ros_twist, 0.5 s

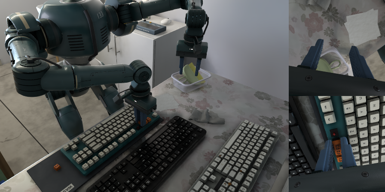R 457 -15 48, 1 0 -100, -99 -11 -1, 16. L 459 239 162, 1 0 -100, -81 -58 -1, 50. Base. Camera 912 -395 599, -61 53 -59, 66 75 0

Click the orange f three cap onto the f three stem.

right_twist: {linear: {x: 0.006, y: 0.001, z: -0.006}, angular: {x: -0.01, y: 0.14, z: 0.00}}
right_gripper: {position: 0.000}
left_twist: {linear: {x: 0.000, y: 0.000, z: 0.000}, angular: {x: 0.00, y: 0.00, z: 0.00}}
left_gripper: {position: 0.050}
cmd_vel: {linear: {x: 0.000, y: 0.000}, angular: {z: 0.000}}
